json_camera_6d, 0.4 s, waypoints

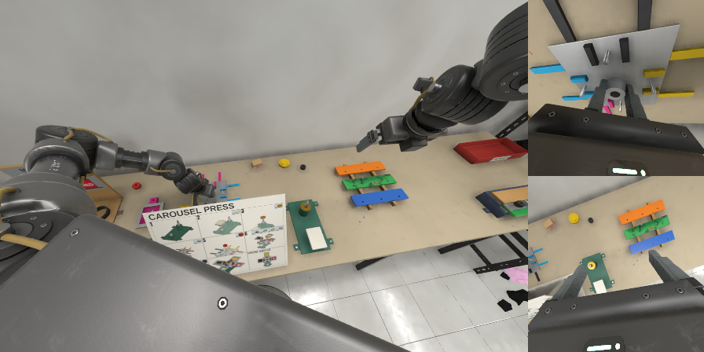R 323 -82 477, 6 20 98, 100 -7 -5, 110. L -257 85 829, 7 32 94, -97 -18 13, 31. Base. Head 20 52. Camera 728, 0 -62 -78
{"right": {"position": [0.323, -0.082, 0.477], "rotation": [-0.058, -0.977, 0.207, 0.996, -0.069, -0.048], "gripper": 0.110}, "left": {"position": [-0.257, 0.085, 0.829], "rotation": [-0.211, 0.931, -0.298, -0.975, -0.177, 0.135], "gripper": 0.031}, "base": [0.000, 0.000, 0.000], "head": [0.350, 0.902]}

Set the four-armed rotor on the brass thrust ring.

{"right": {"position": [0.323, -0.082, 0.478], "rotation": [-0.058, -0.977, 0.207, 0.996, -0.069, -0.048], "gripper": 0.110}, "left": {"position": [-0.257, 0.063, 0.803], "rotation": [-0.209, 0.932, -0.296, -0.975, -0.177, 0.132], "gripper": 0.000}, "base": [0.000, 0.000, 0.000], "head": [0.348, 0.902]}
